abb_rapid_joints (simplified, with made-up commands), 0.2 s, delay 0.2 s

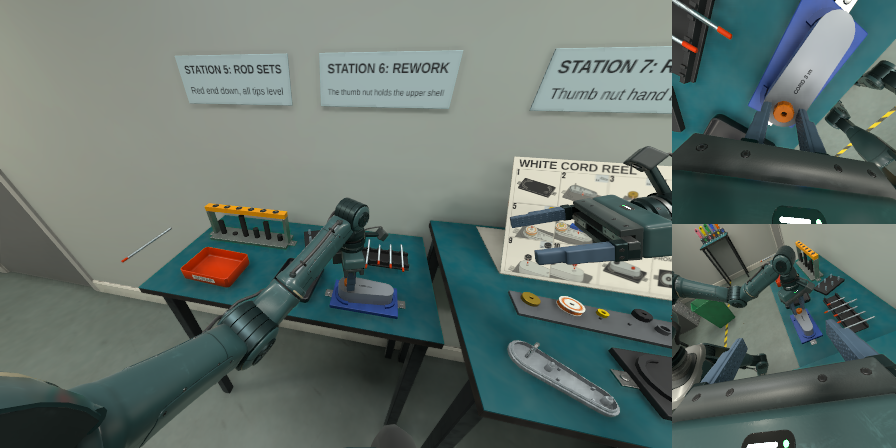R joints 47 50 -14 94 -63 90 -42, 472 -228 313, 9 90 -42, 98 -15 -10, 110. L joints 49 -1 -29 72 23 -115 141, 540 75 70, 1 0 -100, -94 -33 -1, 35. Torso joints 403. Base. Camera 116 19 529, 82 18 -55, 21 -98 0
T_ROB_R: MoveAbsJ [46.5,49.9,-14.5,93.6,-62.6,89.8,-42.0], v10, fine, tool0;
T_ROB_R: g_MoveTo 110.0;
T_ROB_L: MoveAbsJ [49.1,-1.1,-29.1,71.7,23.0,-114.9,140.5], v10, fine, tool0;
T_ROB_L: g_MoveTo 35.2;
Set_torso [402.7];
Set_base [0.0,0.0,0.0];

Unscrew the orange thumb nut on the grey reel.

T_ROB_R: MoveAbsJ [46.4,49.9,-14.5,93.7,-62.7,89.8,-42.1], v10, fine, tool0;
T_ROB_L: MoveAbsJ [53.0,4.5,-39.0,71.5,35.1,-111.5,98.8], v200, fine, tool0;
Set_base [-0.2,-0.1,0.0];
